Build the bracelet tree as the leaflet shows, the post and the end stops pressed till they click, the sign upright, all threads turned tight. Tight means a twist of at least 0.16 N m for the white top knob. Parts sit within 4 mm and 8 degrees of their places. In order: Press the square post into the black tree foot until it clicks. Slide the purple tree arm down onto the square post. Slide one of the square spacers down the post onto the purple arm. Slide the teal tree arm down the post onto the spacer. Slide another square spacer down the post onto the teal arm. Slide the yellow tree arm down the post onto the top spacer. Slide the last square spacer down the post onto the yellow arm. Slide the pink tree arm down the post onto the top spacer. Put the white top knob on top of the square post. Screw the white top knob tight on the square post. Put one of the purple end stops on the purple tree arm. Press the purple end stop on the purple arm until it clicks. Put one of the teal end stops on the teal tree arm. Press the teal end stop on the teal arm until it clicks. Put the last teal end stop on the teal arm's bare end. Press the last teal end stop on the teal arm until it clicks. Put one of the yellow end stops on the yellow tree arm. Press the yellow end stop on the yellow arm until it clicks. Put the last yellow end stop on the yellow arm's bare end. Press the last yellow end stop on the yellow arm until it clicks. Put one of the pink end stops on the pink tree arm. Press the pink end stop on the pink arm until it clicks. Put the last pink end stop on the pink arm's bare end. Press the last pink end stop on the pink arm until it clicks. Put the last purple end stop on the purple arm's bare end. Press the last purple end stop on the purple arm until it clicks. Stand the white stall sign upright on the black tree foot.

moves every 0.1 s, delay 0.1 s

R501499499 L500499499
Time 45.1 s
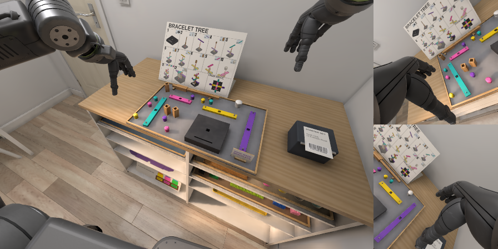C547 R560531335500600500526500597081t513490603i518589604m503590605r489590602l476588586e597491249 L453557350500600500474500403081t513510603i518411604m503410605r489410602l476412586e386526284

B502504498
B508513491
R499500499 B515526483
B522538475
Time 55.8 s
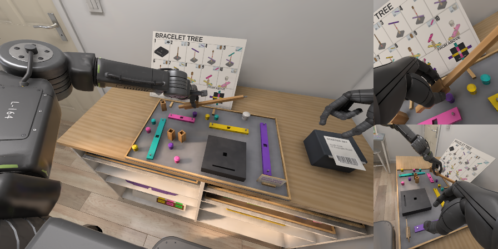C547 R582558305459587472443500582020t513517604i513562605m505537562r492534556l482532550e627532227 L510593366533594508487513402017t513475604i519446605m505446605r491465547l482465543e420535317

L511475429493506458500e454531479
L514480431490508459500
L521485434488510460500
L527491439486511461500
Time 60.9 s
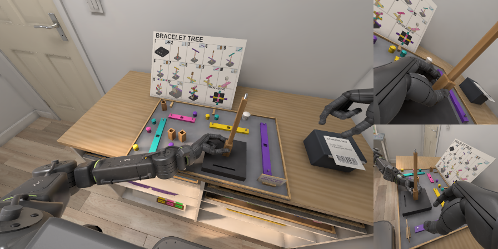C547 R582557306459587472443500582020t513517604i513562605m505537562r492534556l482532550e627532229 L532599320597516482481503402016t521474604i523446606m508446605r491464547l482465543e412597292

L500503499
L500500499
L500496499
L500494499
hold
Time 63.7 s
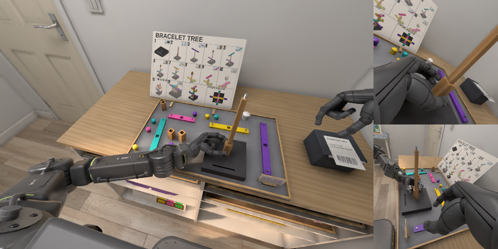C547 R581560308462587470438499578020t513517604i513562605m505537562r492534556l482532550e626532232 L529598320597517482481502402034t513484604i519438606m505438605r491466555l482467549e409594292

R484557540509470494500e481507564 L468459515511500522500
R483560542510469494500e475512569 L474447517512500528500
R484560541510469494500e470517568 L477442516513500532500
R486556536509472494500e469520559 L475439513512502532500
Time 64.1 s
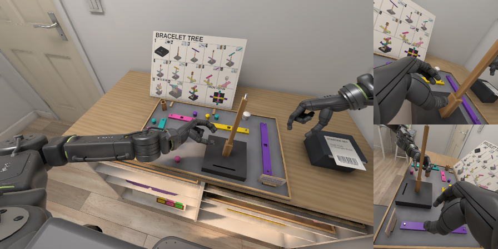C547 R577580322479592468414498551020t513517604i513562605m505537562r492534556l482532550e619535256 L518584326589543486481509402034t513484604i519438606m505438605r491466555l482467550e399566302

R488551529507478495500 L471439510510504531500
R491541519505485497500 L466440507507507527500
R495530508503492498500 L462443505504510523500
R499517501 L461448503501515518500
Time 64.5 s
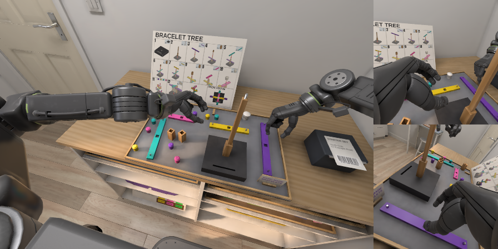C547 R574595331490595470404499529020t513517604i513562605m505537562r492534556l482532550e612540268 L509568330572569490475512404034t513484604i519438606m505438605r491466555l482467550e397548302

R500508498 L462453503499519513500
L463457503498523510500
L463461505498525509500
L467466505500523509500
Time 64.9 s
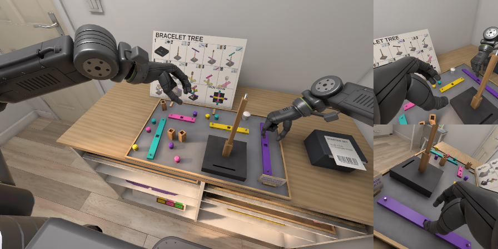C547 R574600331492595471404500527020t513517604i513562605m505537562r492534556l482532550e611543269 L494551331553581476453505412034t513484604i519438606m505438605r491466555l482467550e391539296

L474473503501518509500
L483482501502512508500
hold
L497496500
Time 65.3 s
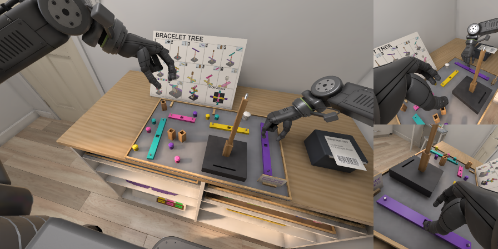C547 R574600331492595471404500527020t513517604i513562605m505537562r492534556l482532550e611543269 L486543332541585468437501422034t513484604i519438606m505438605r491466555l482467550e392537296

hold
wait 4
R501499499 L501500499
hold
L501500499
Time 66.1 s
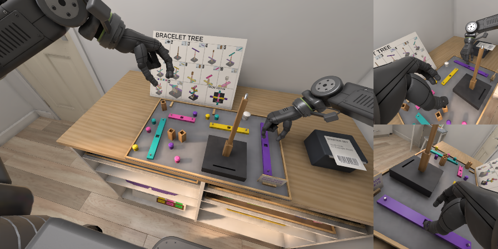C547 R574600331492595471404500527020t513517604i513562605m505537562r492534556l482532550e611543269 L485543332538587468435500424034t513484604i519438606m505438605r491466555l482467550e392537297

hold
hold
R501504499
R501509499
R501517500501500499500
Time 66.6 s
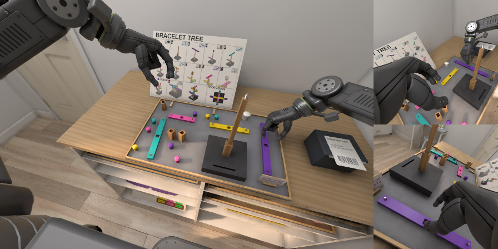C547 R574601331492595471404500527020t513517604i513562605m505537562r492534556l482532550e611544269 L485543332538586468435500424034t513484604i519438606m505438605r491466555l482467550e392537297

R500523500
R500526500
R500525499e496511505
R501519499 Le500496499
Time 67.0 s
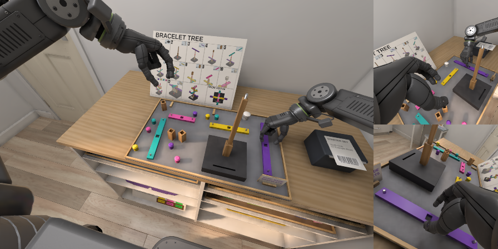C547 R574607332492596472404500527020t513517604i513562605m505537562r492534556l482532550e611547270 L485543332538586468436500424034t513484604i519438606m505438605r491466555l482467550e392537297

R500512499
R500506499
hold
hold
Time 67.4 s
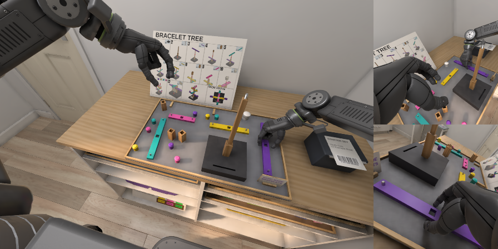C547 R574612332493596472404500527020t513517604i513562605m505537562r492534556l482532550e610548271 L485543332538586468436500424034t513484604i519438606m505438605r491466555l482467550e392536296

Rt500503500i500498500
Rt500505500i500496500
hold
Rt500505500i500496500
Rt500505500i500496500
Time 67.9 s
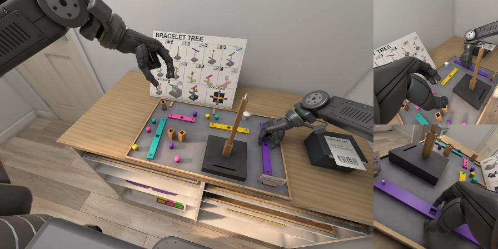C547 R575613332493596472404501527016t513519605i513559605m505537562r492534556l482532550e610548271 L485543332538586468436500424034t513484604i519438606m505438605r491466555l482467550e392535296

Rt500505500i500496500
Rt499505500i499496500
Rt499502500i499499500
Rt500506498i501495498m500500499r500500499
Rt500511497i502491497m500500497r500500497l500500498
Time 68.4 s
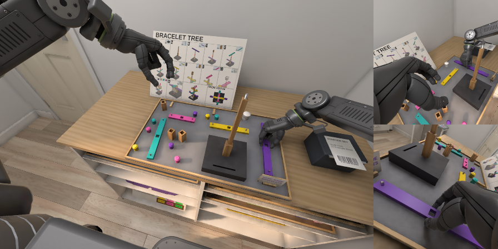C547 R575612332493596472404501527012t513522605i512556606m505537562r492534556l482532550e610548271 L485543332538586468436500424034t513484604i519438606m505438605r491466555l482467550e392536296

Rt501513496i502488497
Rt500513496i501490497m500500497l501500498
Ri501489497m500500497r500500498l501500498
Rt500508498i501493498r500500498
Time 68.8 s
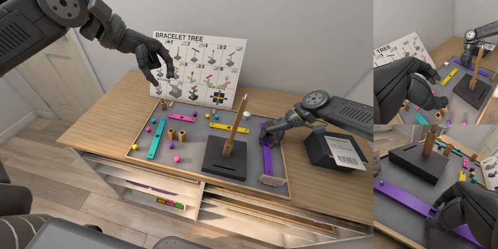C547 R575613332493596472404501527010t513523604i513555605m505537558r492534553l483532547e610548271 L485543332538586468436500424034t513484604i519438606m505438605r491466555l482467550e392535296

Rt500505499i501496499m500500497r500500498l500500498
Rr500500498
Rr500501498l500501499
R500497499
R500492499
R499480499502503498500
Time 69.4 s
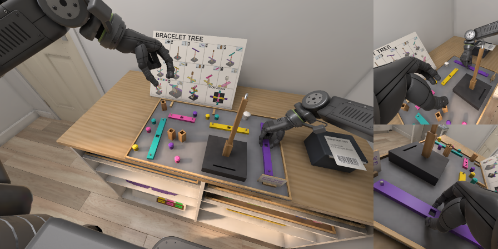C547 R575613332493596472404500527011t513523604i513556605m505537555r492534550l482533545e610548271 L485543332538586468436500424034t513484604i519438606m505438605r491466555l482467550e392535296

R497465500504507494500
R493451502507513489500
R489441504511520485500t500506499i500493499m500500501l500501500e510451479
R485437505514526483500t500508498i500492498m500501500l500501499
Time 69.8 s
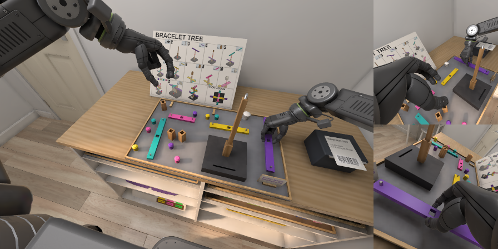C547 R574603332497597476406505533011t513523604i513556605m505537555r492535550l482533545e612542267 L485543332538586468435500424034t513484604i519438606m505438605r491466555l482467550e392535296

R483437505517530484500t501509498i501491498m500501499r500501499
R483439504519532487500t501510497i501490497m500501498r500501498l500501499
R484442502519532491500t501511497i502489497l500501499
R484446500518531495500i502488497m500500499e495460478
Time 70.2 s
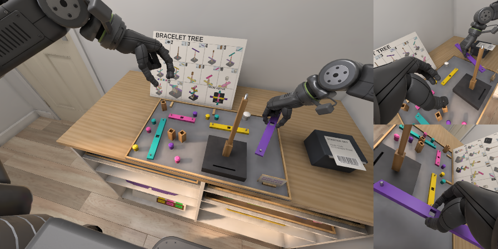C547 R569581335512599495426512566010t513523604i512555605m505538554r492536548l482535544e614520257 L485543332538586468435500424034t513484604i519438606m505438605r491466555l482467550e392536296

R485450498517530499500t501511497m500500499l500500499e494467481
R484453497516530502500r499501499e495476484
R484454496515531505500e494479487
R481453494513532508500e491478490
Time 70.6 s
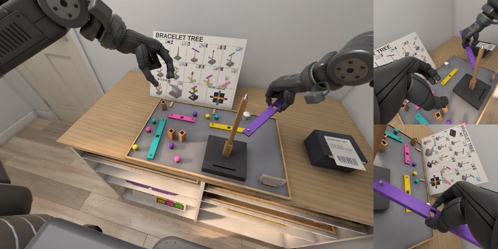C547 R565566336515599508450501587010t513523604i513555605m505538553r492536547l482535543e613512252 L485543332538586468435500424034t513484604i519438606m505438605r491466555l482467550e392536296

R478451491511533512500e486474492
R471450485507533516500e482471493
R463451479503532520500e479470495
R456457472497529524500e478472496
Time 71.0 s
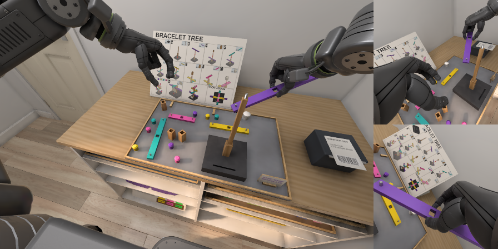C547 R557550334508598516486485598010t513523604i513555605m505538553r491536547l482535543e609503248 L485543332538586468435500424034t513484604i519438606m505438605r491466555l482467550e392535296

R453465468493524526500
R454478468490517525500
R460490471490511521500
R471502478492507516500
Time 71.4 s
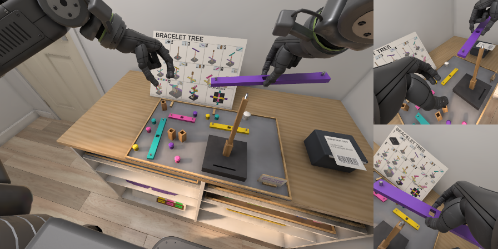C547 R540537323482598512521492598010t513523604i513555605m505538553r491536547l482535543e602495247 L485543332538586468435500424034t513484604i519438606m505438605r491466555l482467550e392535297

R484510487
R495512495497501505500
Rt501509498i501490497
R501503499t501505499i500494498
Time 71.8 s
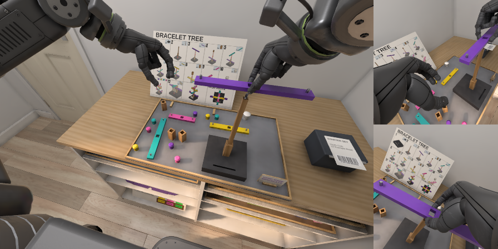C547 R534540319473596507526500597010t513523604i513555605m505538553r491536547l482535543e602495248 L485543332538586468436500424034t513484604i519438606m505438605r491466555l482467550e392535296

Rt501504499i500495498m500500501r500499501l501500501
Rt501505499m500499502r500499502l501499502
Ri501495499
Rm500500502
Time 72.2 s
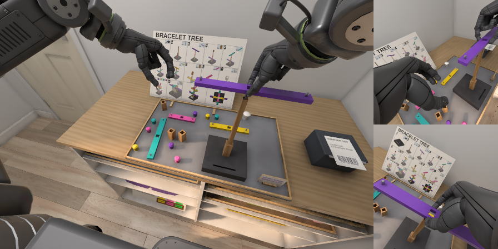C547 R534540319472596507525501597011t513522604i513555605m505537554r491536548l482535544e602495248 L485543332538586468436500424034t513484604i519438606m505438605r491466555l482467550e392535296

R500501499501499500500
R500502499501498500500
R500503500501496499500
R500504500500496499500
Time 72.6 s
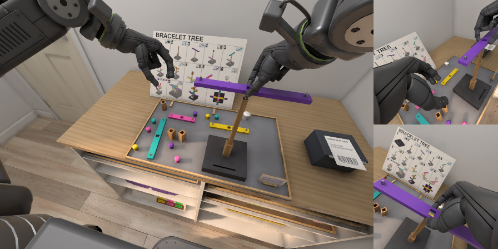C547 R534541319472596507524500597011t514523604i513556605m505537555r491535549l482534545e602496248 L485543332538586468436500424034t513484604i519438606m505438605r491466555l482467550e392535296

R500506499
R500506499
R500506499e499499501
R500506499
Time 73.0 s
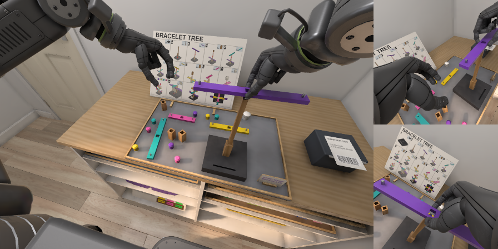C547 R534543319473596506521500598011t514523604i513556605m505537556r491535549l482534545e603497249 L485543332538586468436500424034t513484604i519438606m505438605r491466555l482467550e392535296

R500507498
R500507498
R500506499
R501506499
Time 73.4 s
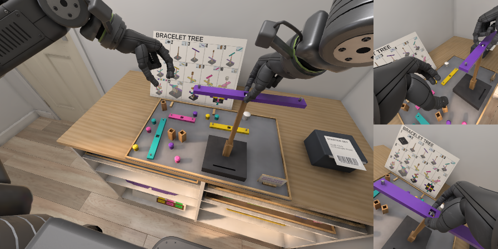C547 R534546319473596506521500598011t514523604i513556605m505537556r491535549l482534545e603497249 L485543332538586468436500424034t513484604i519438606m505438605r491466555l482467550e392536296

R501505499
R501504499
hold
hold
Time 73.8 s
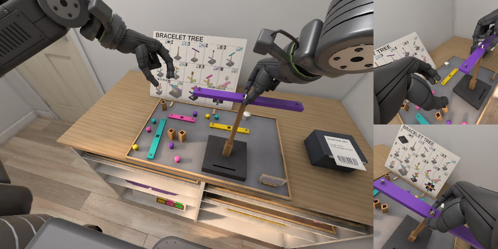C547 R534547319472596506521500598011t514523604i513556605m505537556r491535549l482534545e603497250 L485543332538586468436500424034t513484604i519438606m505438605r491466555l482467550e392536296

hold
R500500498t499505499r500500501
hold
hold
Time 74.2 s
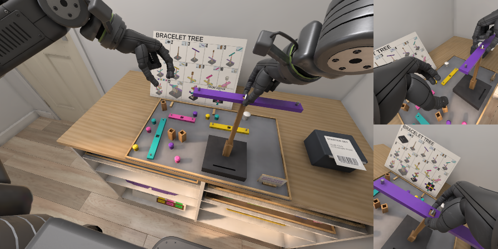C547 R534547319473596506521500598011t513523604i513555605m505537556r491535549l482534545e603497250 L485543332538586468436500424034t513484604i519438606m505438605r491466555l482467550e392536296

R500506499
R500515499
R500530499
R501542499e500510514
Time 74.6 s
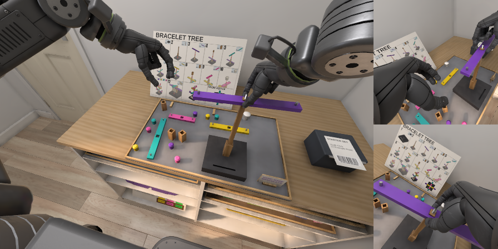C547 R534549319473596506521500598011t512523604i513556605m505537556r491535550l482534545e603498250 L485543332538586468436500424034t513484604i519438606m505438605r491466555l482467550e392536296

R500551499500499499500e499512518
R501555499e499515522
R500556499e499520525
R500556498e500523526
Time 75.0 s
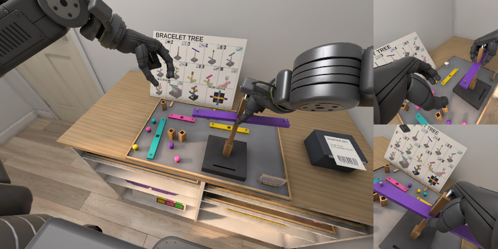C547 R534565320473596505520500598011t512522605i513555605m505537556r491535550l482534545e603501256 L485543332538586468436500424034t513484604i519438606m505438605r491466555l482467550e392536297

R500553498500501499500e498524526
R500546498500503499500e497523525
R500534499501505499500t501506499e495518521
R500521498501507500500
